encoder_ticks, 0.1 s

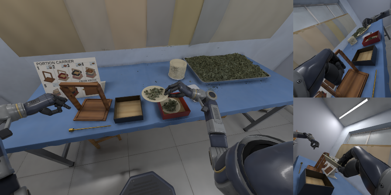R joints 60 34 -42 73 123 -86 -77, 499 -216 966, 29 85 -43, 22 38 90, 0, tips 15 36 124, 24 49 125, 6 48 124, -10 43 56, -22 42 51. L joints 65 45 -36 86 94 -90 -56, 496 300 974, 30 -43 -85, -49 70 -53, 0, tips 21 -44 80, 17 -48 125, 6 -43 74, -10 -40 66, -22 -39 60. Torso joints 522. Base. Head -12 47. Camera 111 -16 1383, 67 -14 -73, -21 -98 0
2729,2436,1569,2884,3452,1073,1171,0,15,36,124,24,49,125,6,48,124,-10,43,56,-22,42,51,2784,2562,1639,3027,3122,1025,1411,0,21,-44,80,17,-48,125,6,-43,74,-10,-40,66,-22,-39,60,522,0,0,2048,1912,2582

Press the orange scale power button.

2736,2368,1539,2957,3404,1161,1145,0,16,47,120,22,44,123,5,42,121,-11,42,56,-22,42,51,2784,2563,1639,3026,3122,1025,1411,0,21,-44,80,17,-47,125,6,-43,74,-10,-40,67,-22,-38,60,521,0,0,2048,1912,2582
